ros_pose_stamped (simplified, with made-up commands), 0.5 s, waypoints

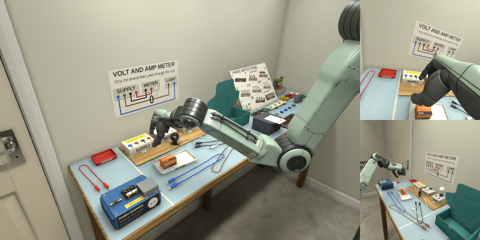R 593 317 168, 42 19 -89, 84 -46 30, 30, tips 20 21 149, 20 89 150, 8 52 89, -13 48 79. Base. Camera 7 727 572, 66 -62 -43, -69 -72 -2
pose: {position: {x: 0.5926, y: 0.3173, z: 0.1680}, orientation: {x: 0.822, y: 0.519, z: 0.234, w: 0.032}}
gripper: {position: 0.0305}
thumb: {thumb_x: 0.0199, thumb_y: 0.0212, thumb_z: 0.1489}
index: {index_x: 0.0197, index_y: 0.0891, index_z: 0.1501}
middle: {middle_x: 0.0083, middle_y: 0.0524, middle_z: 0.0893}
ring: {ring_x: -0.0132, ring_y: 0.0483, ring_z: 0.0793}
base: {forward: 0.0000, left: 0.0000, turn_left: 0.000}

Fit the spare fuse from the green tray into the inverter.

pose: {position: {x: 0.6458, y: 0.2079, z: 0.1854}, orientation: {x: 0.872, y: 0.403, z: 0.273, w: 0.046}}
gripper: {position: 0.0213}
thumb: {thumb_x: 0.0200, thumb_y: 0.0262, thumb_z: 0.1480}
index: {index_x: 0.0203, index_y: 0.0846, index_z: 0.1492}
middle: {middle_x: 0.0073, middle_y: 0.0524, middle_z: 0.0893}
ring: {ring_x: -0.0132, ring_y: 0.0483, ring_z: 0.0791}
